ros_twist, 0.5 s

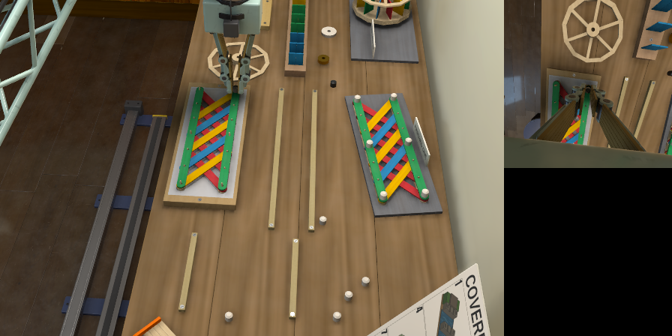R 412 851 58, 0 0 -100, 100 0 0, 12. Camera 554 -377 1079, -6 68 -73, 100 8 0

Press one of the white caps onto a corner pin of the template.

twist: {linear: {x: 0.000, y: 0.000, z: 0.003}, angular: {x: 0.00, y: 0.00, z: 0.00}}
gripper: {position: 0.028}
